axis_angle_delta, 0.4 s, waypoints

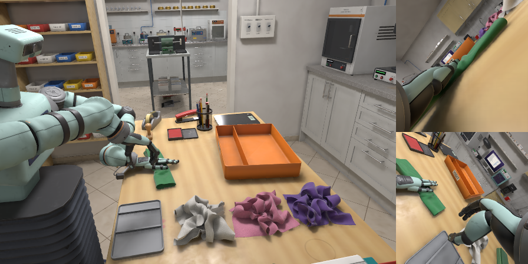R 467 -192 1052, 0 0 -100, 94 34 0, 44, tips 13 11 104, 18 68 106, 3 68 105. L 508 1 873, 49 2 -87, -87 -5 -49, 23, tips 47 -87 63, 22 -121 81, 3 -125 91. Base. Camera 555 -868 1448, 11 90 -41, 99 -13 -3

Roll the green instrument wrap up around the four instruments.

right position: 0.1 0.0 0.0; rotation: 0.60 -0.76 -0.23 0.4; gripper: 4.4; thumb: 0.0 0.0 0.0; index: 0.0 0.0 0.0; middle: 0.1 0.1 0.1
left position: 0.2 0.0 -0.6; rotation: 0.70 0.71 0.05 1.2; gripper: 2.5; thumb: 0.1 0.1 0.1; index: 0.0 0.1 0.0; middle: 0.0 -0.4 -0.6
base: 0.0 0.0 0.0
